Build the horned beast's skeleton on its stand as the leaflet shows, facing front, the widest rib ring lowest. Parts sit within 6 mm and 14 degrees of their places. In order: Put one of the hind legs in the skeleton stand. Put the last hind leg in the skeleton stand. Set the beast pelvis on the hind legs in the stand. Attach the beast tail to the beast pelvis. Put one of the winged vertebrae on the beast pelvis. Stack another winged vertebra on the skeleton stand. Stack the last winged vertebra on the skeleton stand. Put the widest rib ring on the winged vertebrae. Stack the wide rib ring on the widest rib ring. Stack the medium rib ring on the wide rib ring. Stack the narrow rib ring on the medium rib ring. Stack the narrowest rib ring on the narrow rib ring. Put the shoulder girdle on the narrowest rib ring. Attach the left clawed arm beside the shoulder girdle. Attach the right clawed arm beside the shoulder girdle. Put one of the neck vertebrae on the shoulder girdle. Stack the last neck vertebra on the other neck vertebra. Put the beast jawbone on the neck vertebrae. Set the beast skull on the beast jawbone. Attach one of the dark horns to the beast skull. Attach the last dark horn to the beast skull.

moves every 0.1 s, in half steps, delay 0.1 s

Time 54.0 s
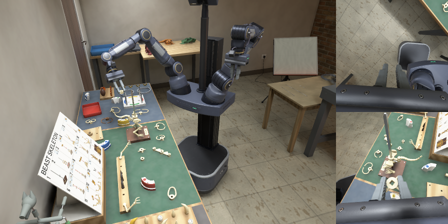C531 R421649563540574447420500440025e454583645 L583619527500600500422500562018e623575592

hold
hold
hold
hold
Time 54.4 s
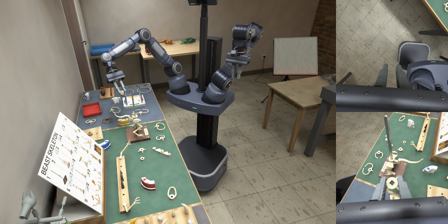C531 R422649562541575448421500439025e453583644 L584619528500600500421500561018e623575595

R518476481500492500500
R539454455500482500500
R554440439500474500500
R557434433500472500500
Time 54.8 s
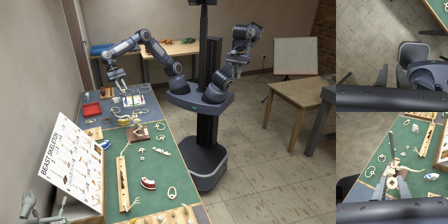C531 R427643555546575452427500432025e453584641 L584619529500600500421500561018e623575595

R561430431500470500500
R557438433499472498500
R547462446499478498500
R535484463499484498500
